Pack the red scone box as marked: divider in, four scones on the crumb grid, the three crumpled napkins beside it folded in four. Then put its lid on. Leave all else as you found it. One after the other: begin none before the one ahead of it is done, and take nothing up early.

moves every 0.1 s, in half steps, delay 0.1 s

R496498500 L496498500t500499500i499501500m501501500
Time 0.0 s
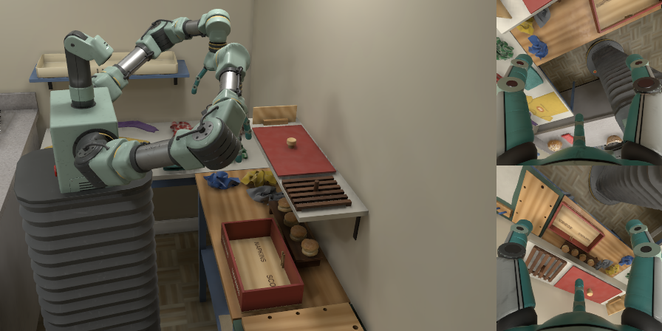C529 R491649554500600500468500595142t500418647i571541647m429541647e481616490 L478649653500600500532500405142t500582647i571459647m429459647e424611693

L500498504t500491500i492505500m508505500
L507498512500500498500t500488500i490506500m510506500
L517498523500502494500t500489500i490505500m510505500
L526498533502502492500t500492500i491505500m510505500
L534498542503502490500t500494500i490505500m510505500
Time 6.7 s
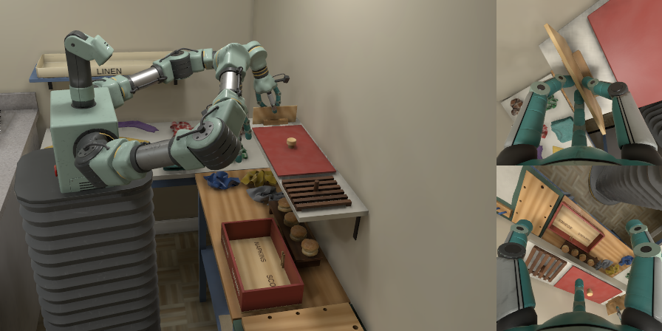C529 R491649554500600500468500595142t500418647i571541647m429541647e481616490 L531680698536593508521500402013t500513647i514492647m487492647e440636690

Lt500501500i499500500m505503500
Lt500501499m506504499
Lm506504499
Lm506504499
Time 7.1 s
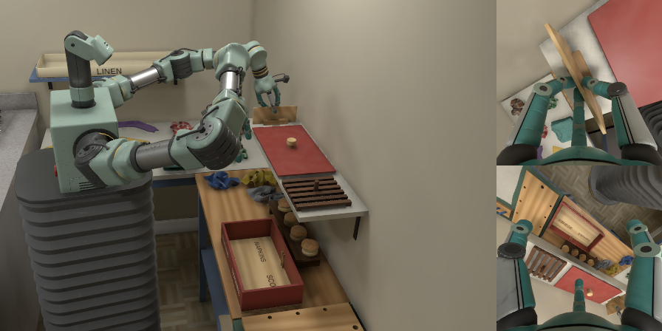C529 R491649554500600500468500595142t500418647i571541647m429541647e481616490 L531680698536593508521500402009t500514647i512493647m492494648e440636690

Lt500490496i489507494m511507493
Lt500482491i479513486m520513484
Lt500475485i473516478m525517475
Lt500477486i476515480m524516478
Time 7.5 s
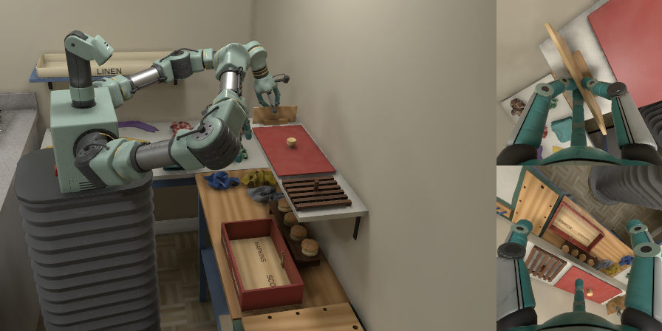C529 R491649554500600500468500595142t500418647i571541647m429541647e481616490 L532680698536593508521500402002t500512646i507495645m496495646e440636690

Lt500477486i476514481
hold
hold
L496484498
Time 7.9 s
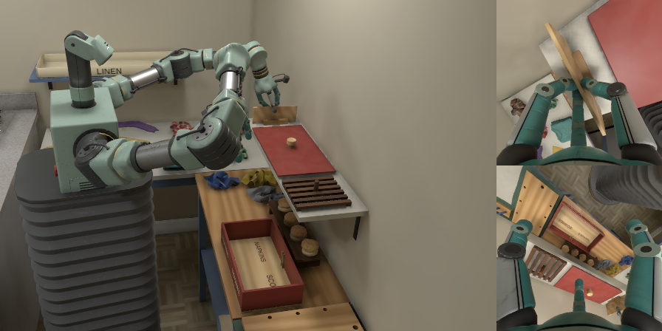C529 R491649554500600500468500595142t500418647i571541647m429541647e481616490 L531680698536593508521500402001t500511646i507495644m497495645e440636690

L494468498
L490444495e509478482
L482432495e501474488
L461428488
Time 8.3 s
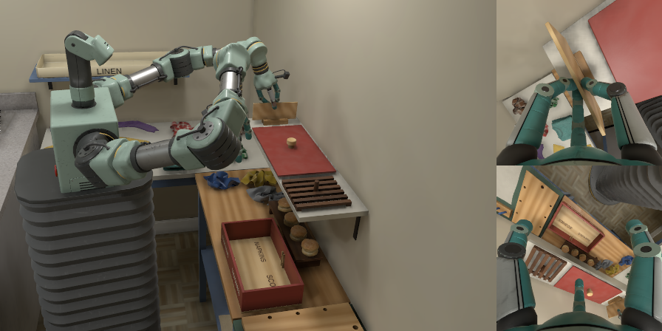C529 R491649554500600500468500595142t500418647i571541647m429541647e481616490 L531675698536593508521500402001t500511646i507495644m497495645e440634689

L437440481
L415460472
L404484465
L402498459
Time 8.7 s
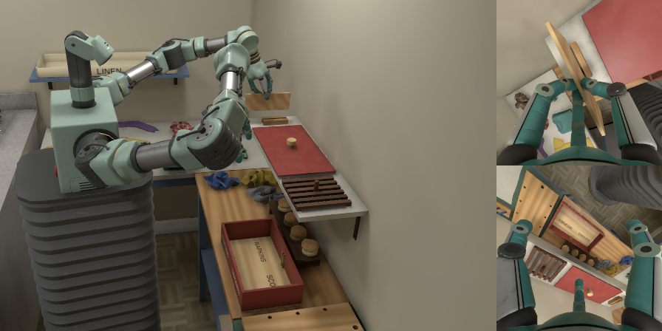C529 R491649554500600500468500595142t500418647i571541647m429541647e481616490 L521666695537593508521500402001t500511646i507495644m497495645e432629695

L402506457
L406508451
L409510449
L411512445
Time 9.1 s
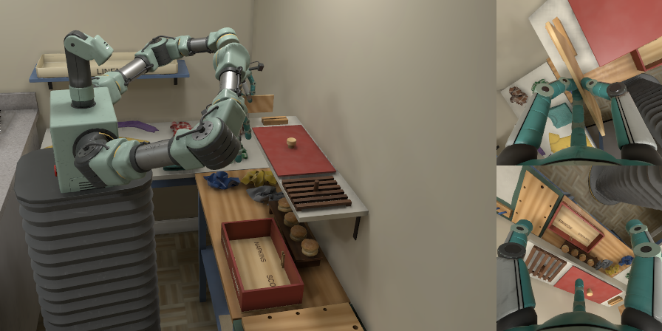C529 R491649555500600500468500595142t500418647i571541647m429541647e481616490 L503667686537593508521500402001t500511646i507495644m497495645e417630707

L413514443
L417520440
L423526436
L436536431
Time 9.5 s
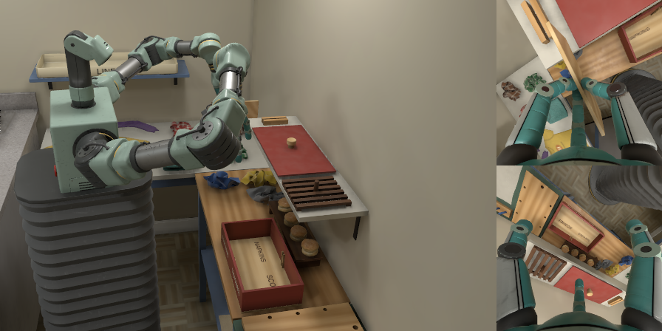C529 R491649554500600500468500595142t500418647i571541647m429541647e481616490 L490670678537593508521500402001t500511646i507495644m497495645e411631710

L446546427
L458554426
L466560424500500500500
L474564425
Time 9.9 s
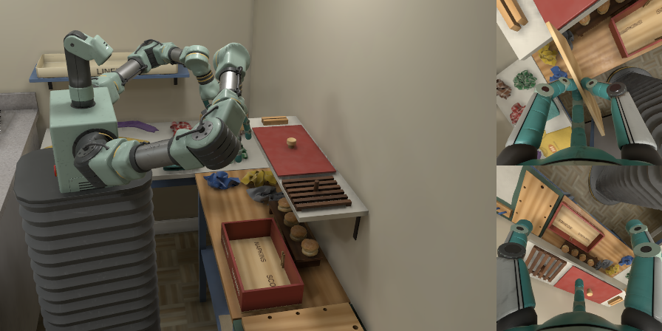C529 R491649554500600500468500595142t500418647i571541647m429541647e481616490 L481680664537593508521500402001t500511646i507495644m497495645e412635711

L480566423
L490566423
L498566424
L508564424
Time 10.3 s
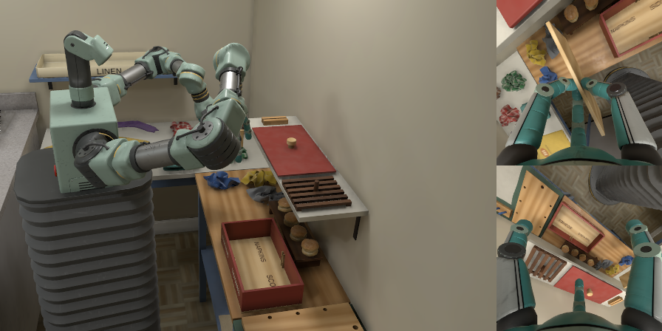C529 R491649554500600500468500595142t500418647i571541647m429541647e482616490 L478690653537593508521500402001t500511646i507495644m497495645e418639708

L516564425
L522562423
L524560423
L526558423e567546441
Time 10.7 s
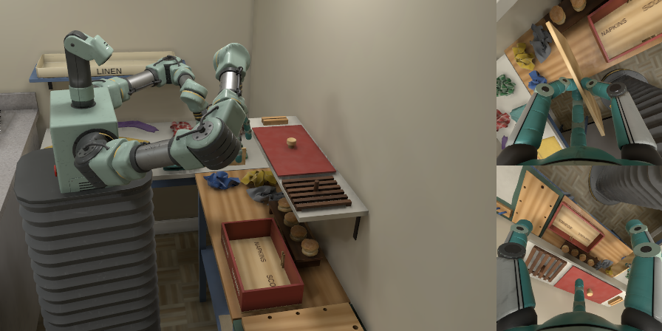C529 R491649554500600500468500595142t500418647i571541647m429541647e481616490 L482703638537593508521500402001t500511646i507495644m497495645e433647698

L526556421e565548437
L526556421
L526554421
L528554421
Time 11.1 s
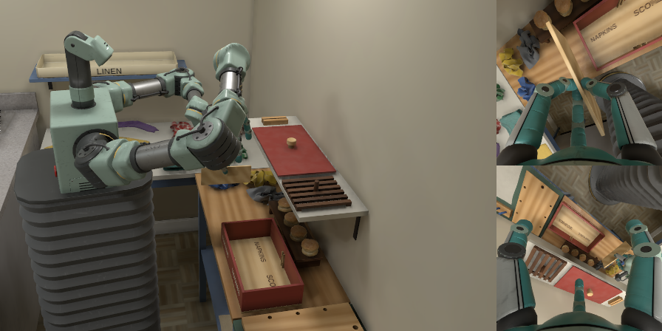C529 R491649554500600500468500595142t500418647i571541647m429541647e481616490 L487712626536593508521500402001t500511646i507495644m497495645e442652689

L528552419
L528550417e548524420
L530546417e544520418
L536544420e543508414
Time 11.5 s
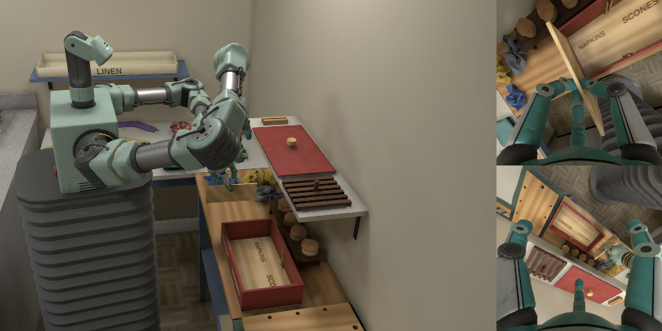C529 R491649554500600500468500595142t500418647i571541647m429541647e481616490 L493722610537593508521500402001t500511646i507495644m497495645e453659672

L540544422498500500500e536514416
L548542426
L554538429e526522417
L558536431e525516413
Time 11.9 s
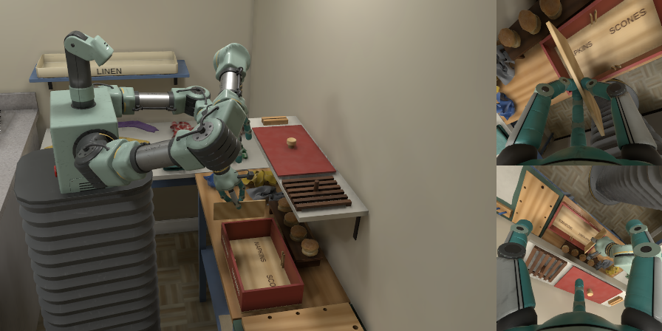C529 R491649554500600500468500595142t500418647i571541647m429541647e481616490 L500729598536593508521500402001t500511646i507495644m497495645e458660661

L562534433
L557530439
L553524449
L540516460
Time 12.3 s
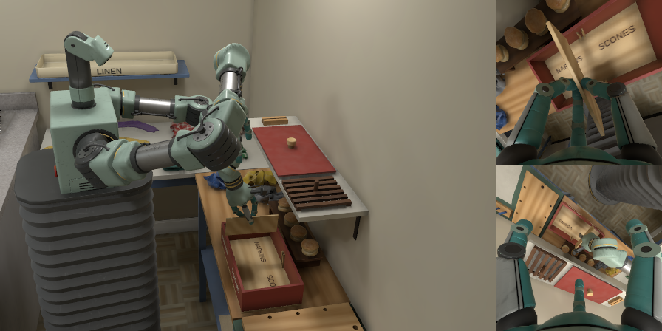C529 R491649554500600500468500595142t500418647i571541647m429541647e481616490 L511736585536593508521500402001t500511646i507495644m497495645e462664643

L530510472
L515504483
L504500494
hold
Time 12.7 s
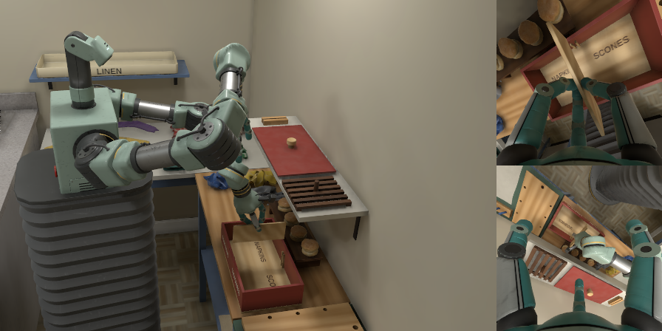C529 R491649554500600500468500595142t500418647i571541647m429541647e481616490 L516738581536593508521500402001t500511646i507495644m497495645e462666638

hold
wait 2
L498496502
L500496504
hold
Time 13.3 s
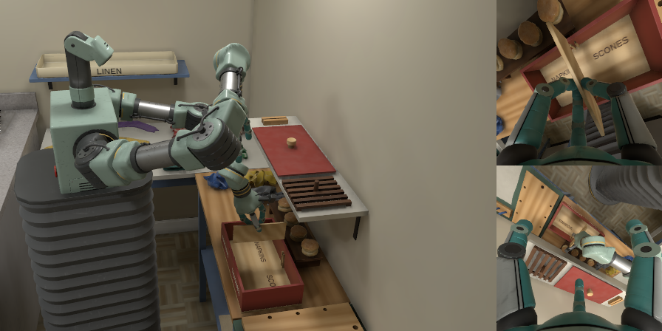C529 R491649554500600500468500595142t500418647i571541647m429541647e481616490 L516738581536593508521500402001t500511646i507495644m497495645e462666638

hold
hold
L496502502
L496506500
L496514500498498498500
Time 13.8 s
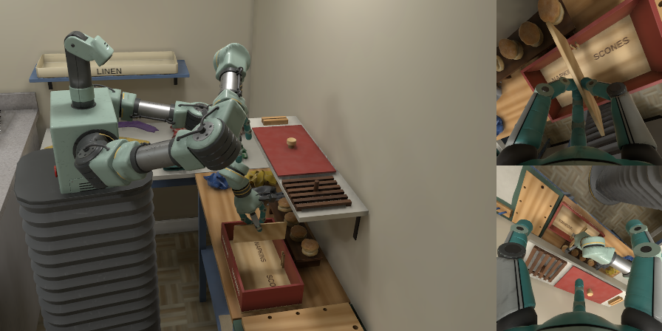C529 R491649554500600500468500595142t500418647i571541647m429541647e481616490 L516738582536593508521500402001t500511646i507495644m497495645e462666638

L498518500
L496526500496496498500
L498528500496496500500
L496526500496496500500
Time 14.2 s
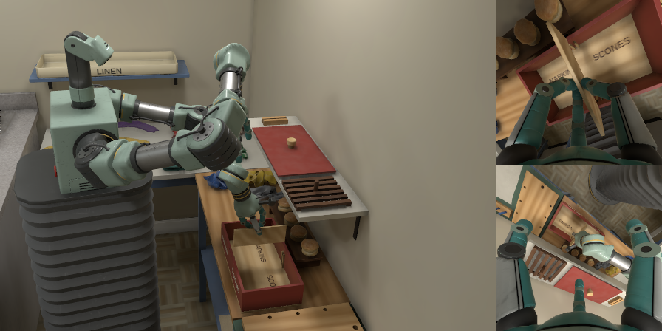C529 R491649554500600500468500595142t500418647i571541647m429541647e481616490 L516742582537593507523498403001t500511646i507495644m497495645e462669638

L498522500496498500500
L496518500496498498500
L498512502
L496506502
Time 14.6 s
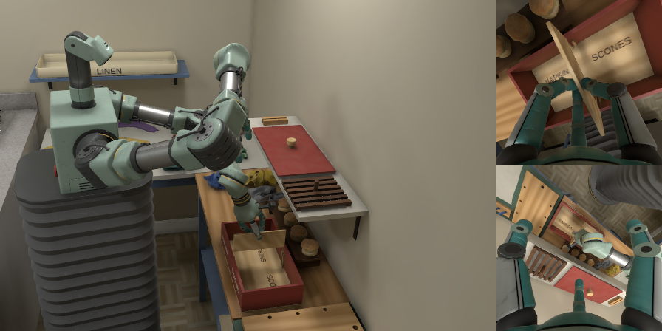C529 R491649554500600500468500595142t500418647i571541647m429541647e481616490 L516747581537593505524496403001t500511646i507495644m497495645e461673638

hold
hold
hold
L498500500
L498506500
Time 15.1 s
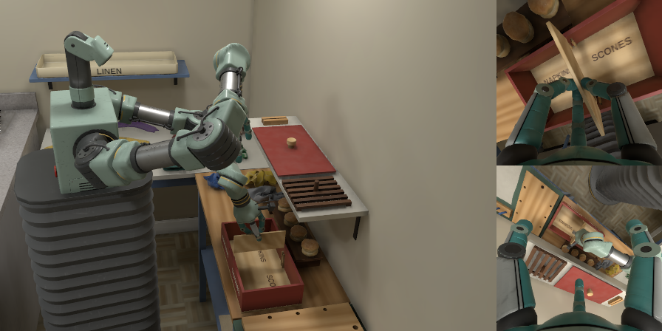C529 R491649554500600500468500595142t500418647i571541647m429541647e481616490 L516748581538593505524495403001t500511646i507495644m497495645e461674638

L498514500
L498520500
L498524500
L498528502
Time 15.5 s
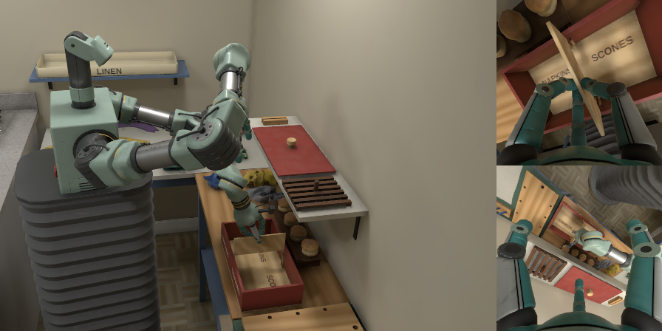C529 R491649554500600500468500595142t500418647i571541647m429541647e481616490 L516750581538593505524496403001t500511646i507495644m497495645e460675637

L496530502
L496530502
L496530502
L498530502
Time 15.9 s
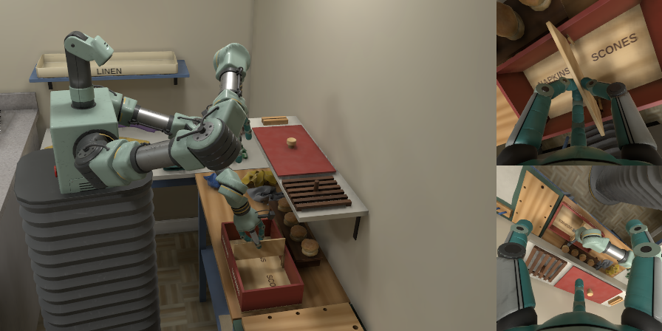C529 R491649554500600500468500595142t500418647i571541647m429541647e481616490 L516756581537593505525496403001t500511646i507495644m497495645e459679636

L498530502
L498530500
L496530500
L496528502
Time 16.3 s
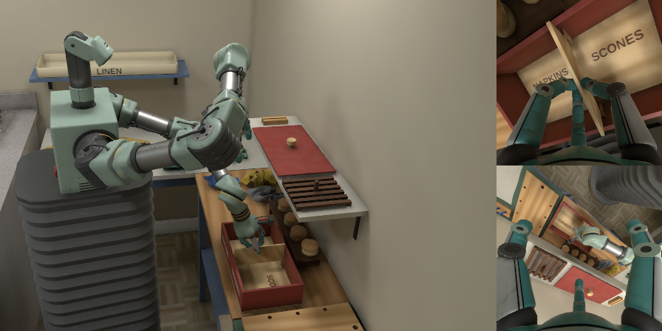C529 R491649554500600500468500595142t500418647i571541647m429541647e481616490 L516762581537593505524496403001t500511646i507495644m497495645e458683634

L496526502
L496524502
L498518502
L496512502
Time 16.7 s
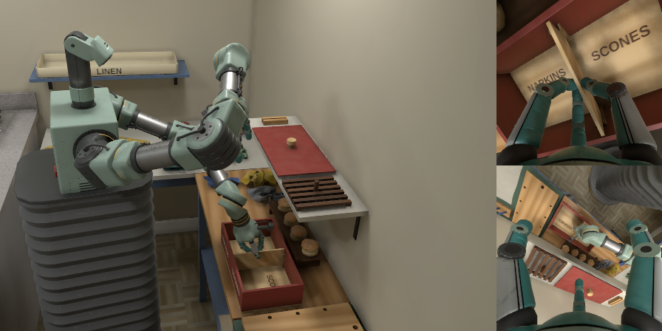C529 R491649554500600500468500595142t500418647i571541647m429541647e481616490 L516767581537593505524496403001t500511646i507495644m497495645e457686633

L498506502
hold
hold
hold
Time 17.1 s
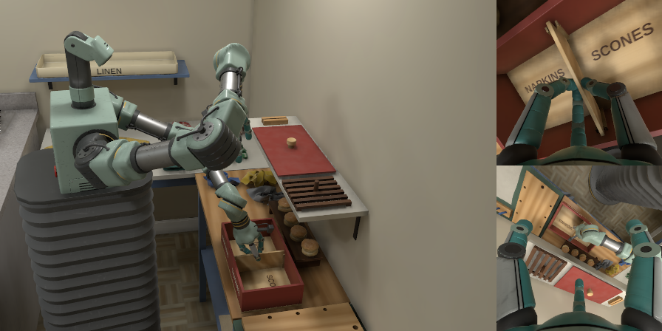C529 R491649554500600500468500595142t500418647i571541647m429541647e482616490 L516769581538593505524495403001t500511646i507495644m497495645e456688632

Lt500483490i481511487m518513485
Lt500494497i493504496m507505496
Lt500501500i501500500m499500500
Lt500502500i502499500m498499500
Lt500503500i502499500m497499500
Lt500503499i503498499m497498499
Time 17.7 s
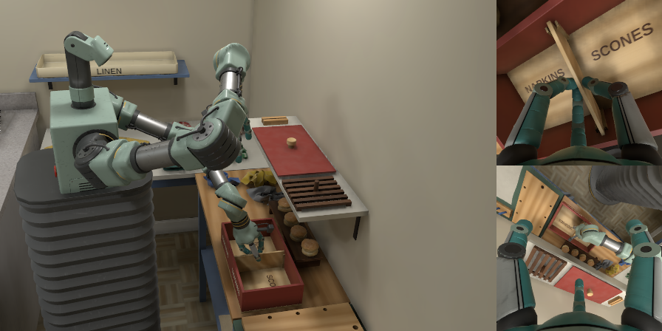C529 R491649554500600500468500595142t500418647i571541647m429541647e482616490 L516769581538593505524495403006t500514647i509494645m495494646e456688632

Lt500511500i510495501m485493500
Lm485494500
Lt500506500m488496501
Lt500501500i504498501
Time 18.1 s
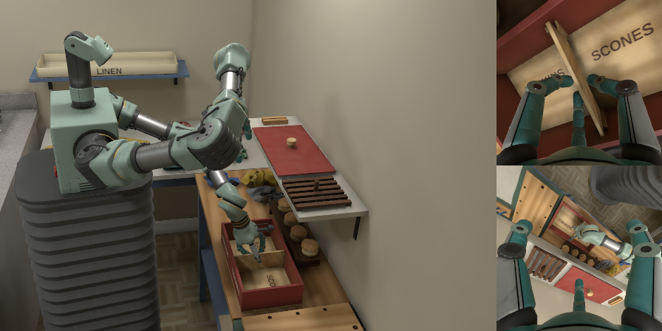C529 R491649554500600500468500595142t500418647i571541647m429541647e482616490 L516769581538593505524495403027t500524647i517490646m482488645e456688632

hold
hold
R502496502500494498500t500508500i493496500m507496500 L496488502
R508498504500486498500t500512500i490494500m510494500 L496476502
R518498507498476498500t500511500i490494500m510494500 L496462500
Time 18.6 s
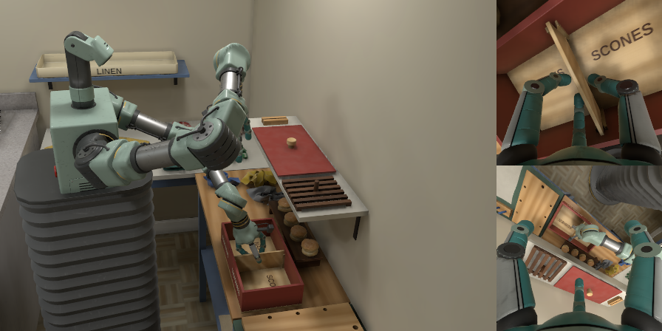C529 R491649554500600500465500594133t500425647i564537647m436537647e481616490 L516767581538593505524495403031t500524646i520488646m480488646e457687633

R524498507498470498500t500508499i491495499m509495499 L494450500i501500500
R532498508498462496500t500506500i491495500m509495500 L490442499
R536498508498458494500t500505500i491495500m509495500 L488434499
R538500510498456494500t500506500i490494500m510494500 L482434499e509464519
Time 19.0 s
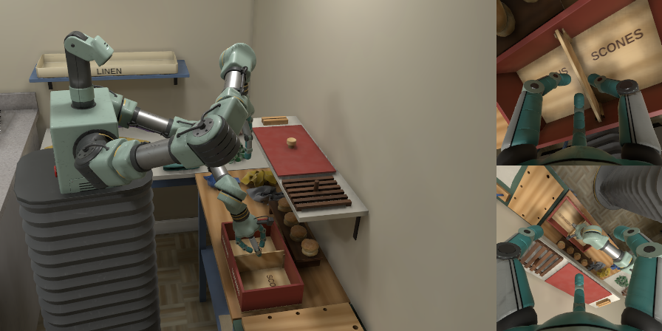C529 R496649555501600499449501586112t500434647i555532647m445532647e481615491 L516760581538592505524495403031t500524646i520488646m480488646e458683635

R538500510498456496500t500507500i490494500m510494500 L476434503e509466520
R536502510498454496500t500508500i490494500m510494500 L468438508e507464528
R536502510498454496500t500508500i490494500m510494500 L461442512e509456528
R536502510498454494500t500508500i490494500m510494500 L457446516e508446530
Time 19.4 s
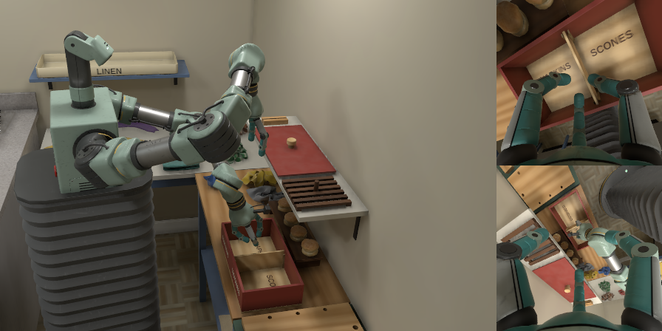C529 R503650556504600499428503570088t500443647i543525647m457525647e481613493 L512749581538592505524495403031t500524646i521488646m480488646e460676639

R538502508498456494500t500508500i490494500m510494500 L455450522e506446534
R538504508498456494500t500509500i489494500m511494500 L454456528
R538504508498454494500t500511500i491495500m509495500 L456460538
R536504510498454496500t500512500i495497500m505497500 L458466544502500502500
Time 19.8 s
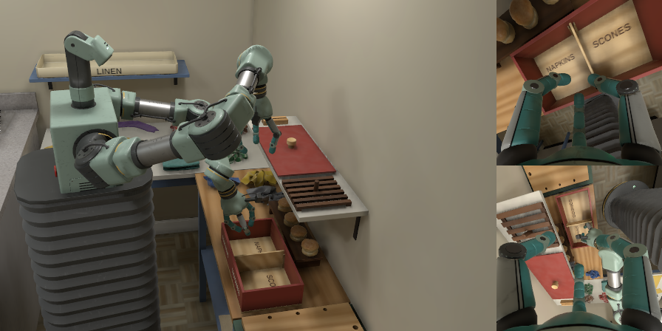C529 R511651558507600500411507545060t500455647i530517647m470517647e482613496 L504741586538592505524495403031t500524646i521488646m480488646e461665647

R536504510498454496500t500512500i497498500m503498500 L461468550
R536504510498456496500t500502499i498499499m502499499 L461472552
R536506508498456494500t500507498i488493496m512493496 L461474554502502500500
R536506508498454494500t500504500i499500500m501500500 L463476554
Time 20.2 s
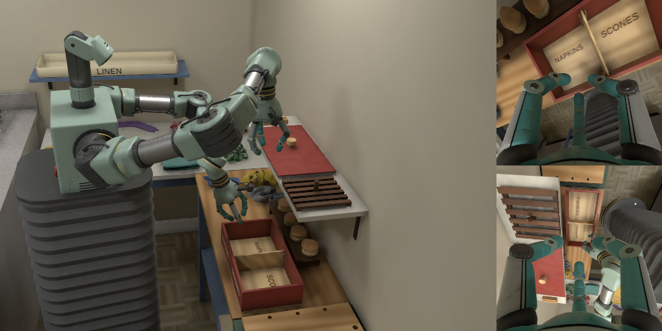C529 R517652559509600501403509522049t500463646i527515646m473515646e483612497 L498736593537593506524496403031t500524646i521488646m480488646e460662654

R536506508498454494500t500504501 L465478554
R536506508496454494500t500502501 L465480556502500502500
R538506508496456494500 L465482558
R536508508494456494500 L467482560
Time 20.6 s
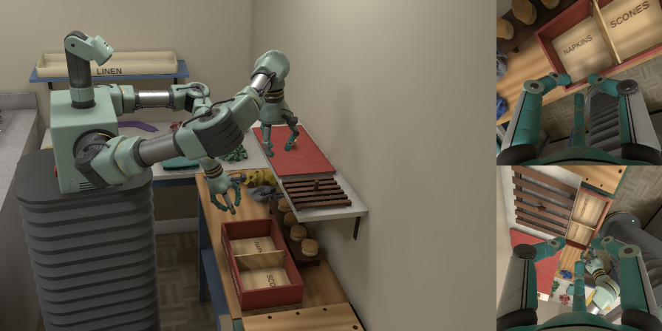C529 R524653560512599502401512495044t500468647i526515647m474515647e484613499 L493733603537593506523497403031t500524646i521488646m480488646e457658664

R536510508494456494500t500501500 L467484560502502500500
R534512508492456494500 L469486560
R536512510492454494500 L469488560
R536514510492454494500 L469490560
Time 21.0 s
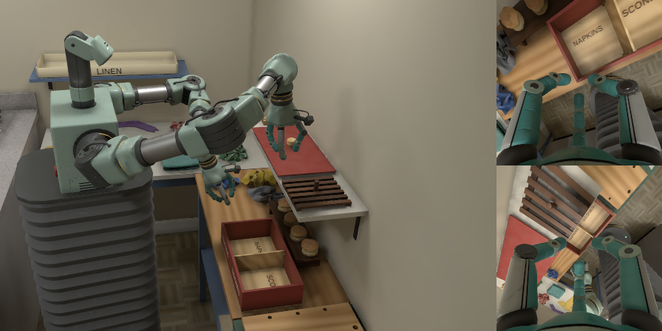C529 R532656561515599502407514465044t500470647i526515647m474515647e485613503 L487730614537592507522498403031t500524646i521488646m480488646e451654676

R536518508492456494500 L469490560
R534520508494456494500 L471490563
R534522508492456494500 L471490563502500500500
R534522508494456492500 L473492563
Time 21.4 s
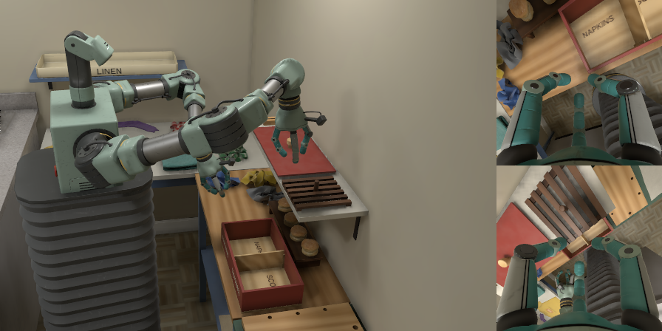C529 R539660563517599502421515441044t500470647i526515647m474515647e487615506 L482729625537593507522498403031t500524646i521488646m480488646e445652686

R534522508492456492500 L473492561502502502500
R534524508494456494500 L473494563
R534524508492454494500 L473494563
R536526508492454494500 L473496565
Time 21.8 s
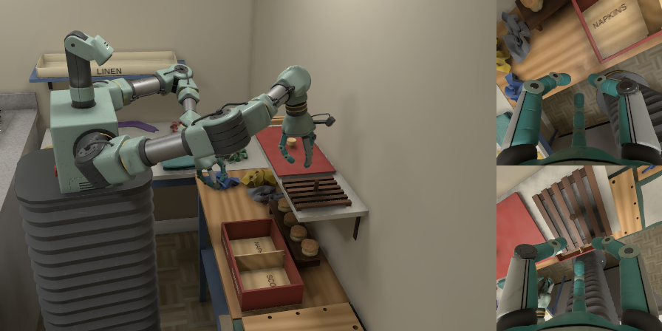C529 R546664564520598503440515422044t500470647i526515647m474515647e489618508 L478728636537593507522499402031t500524646i521488646m480488646e437651695

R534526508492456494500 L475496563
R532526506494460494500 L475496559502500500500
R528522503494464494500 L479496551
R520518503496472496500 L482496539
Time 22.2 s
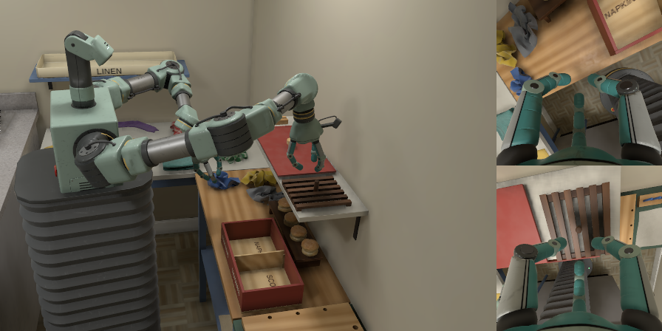C529 R551668565522597504459513410044t500470647i526515647m474515647e490620510 L475728645537593507521499402031t500524646i521488646m480488646e429650702

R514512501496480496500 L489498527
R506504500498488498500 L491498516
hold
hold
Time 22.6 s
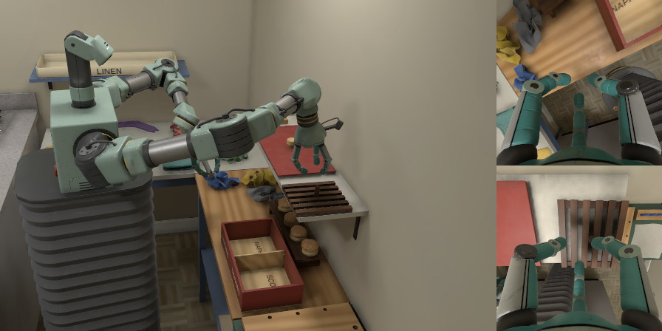C529 R554671565523597505471512405044t500470647i526515647m474515647e491622512 L473728650536593508521500402031t500524646i521488646m480488646e424650706

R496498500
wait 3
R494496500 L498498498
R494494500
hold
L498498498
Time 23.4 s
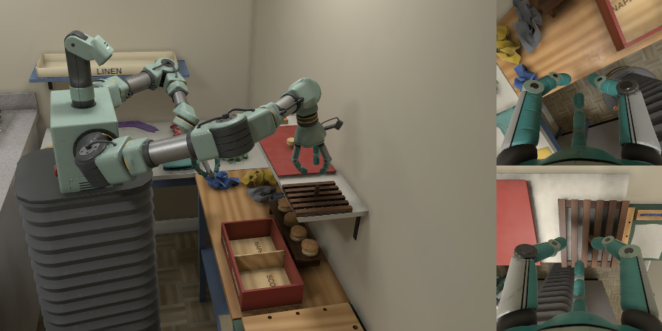C529 R554671566523597505471512405044t500470647i526515647m474515647e491622512 L473728650536593508521500402031t500524646i521488646m480488646e424650706

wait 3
R498500492t500501500i499499500m501499500
R499504486t500508497i490494496m510494496
R503510476t500503500i497498500m503498500
R505516472t500507498i491495497m509495497
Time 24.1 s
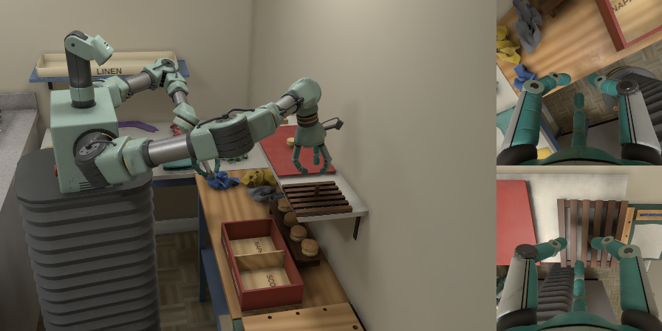C529 R554671564523597505471512405034t500474645i521513645m479513645e491622510 L473728650536593508521500402031t500524646i521488646m480488646e424650706

R508522468t500515494i483490491m518490491
R508530470t500502500i497498500m503498500
R503538480t500495503i507504504m493504504
R501542490i512507506
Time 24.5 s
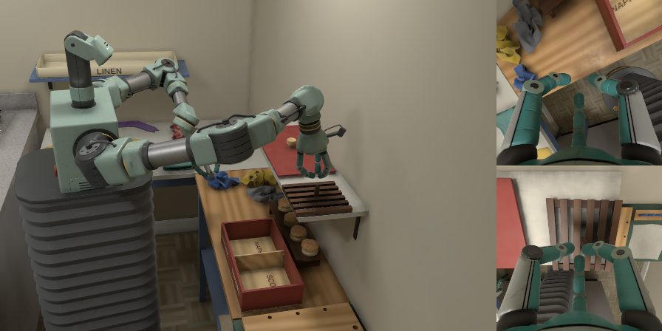C529 R556675560523597505471512405010t500484642i510506641m490506641e491624508 L473728650536593508521500402031t500524646i521488646m480488646e424650706

R498542496t500495502
R496538500
R496530500
R496520500
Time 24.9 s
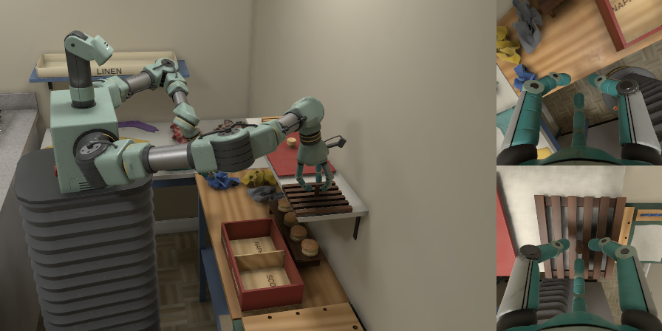C529 R556682559523597505471512405034t500474647i522513646m478513647e492628506 L473728650536593508521500402031t500524646i521488646m480488646e424650706

R496510498
hold
hold
hold
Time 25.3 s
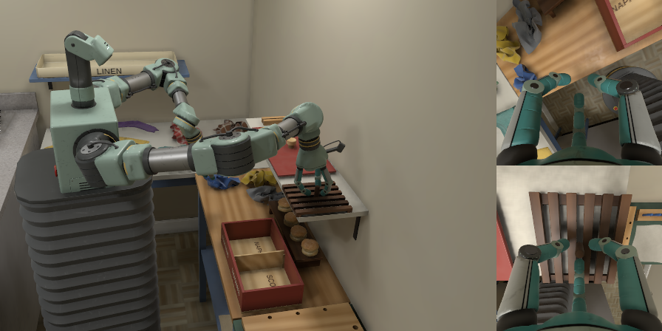C529 R556685558523597505471512405035t500474647i522513647m478513647e492630505 L473728650536593508521500402031t500524646i521488646m480488646e424650706

Rt500505500i497498500m504497500
Ri496498500m505497500
Rt500505500i496497500m505497500
Rt500505500i496497500m505497500
Rt500505500i496497500m505497500
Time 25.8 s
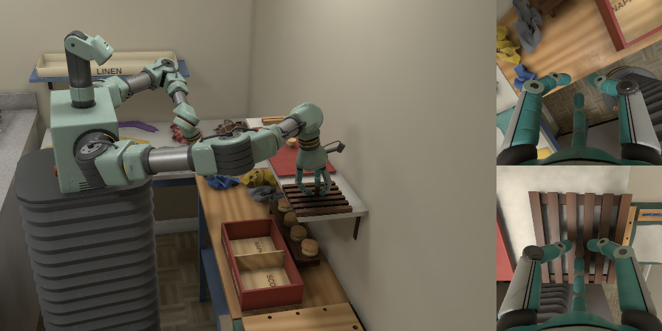C529 R556685558523597505471512405025t500479647i519511647m483510647e492630505 L473728650536593508521500402031t500524646i521488646m480488646e424650706

Rt500505500i496498500m505497500
Rt500505500i495498500m506497499
Rt500505500i495498500m506497499
Rt500505500i495497500m505497500
